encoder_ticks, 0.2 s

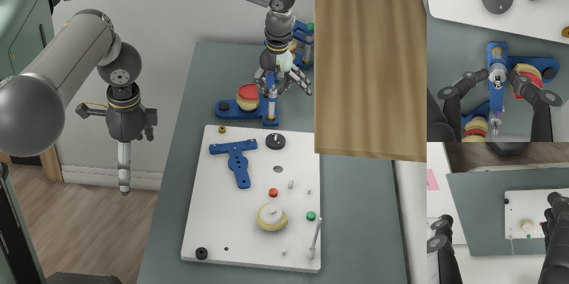R joints 131 37 -104 139 -72 30 103, 351 -134 379, 0 0 -100, 0 100 0, 126, tips 0 -75 145, 23 74 147, 0 74 147, -23 74 147. L joints 85 38 -104 50 -74 7 108, 638 414 131, 0 0 -100, -100 -7 0, 24, tips 0 22 145, 23 -102 130, 0 -20 146, -23 -102 129. Torso joints 896. Base. Camera 585 -939 1223, -6 72 -70, 100 9 0
3541,2465,861,3628,1229,2384,3218,126,0,-75,145,23,74,147,0,74,147,-23,74,147,3011,2481,869,2618,1204,2130,3273,24,0,22,145,23,-102,130,0,-20,146,-23,-102,129,896,0,0,2048

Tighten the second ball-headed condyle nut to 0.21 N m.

3541,2465,861,3628,1229,2384,3217,126,0,-75,145,23,74,147,0,74,147,-23,74,147,3019,2478,843,2616,1217,2154,3137,5,0,-4,132,23,-96,134,0,21,123,-23,-96,134,896,0,0,2048
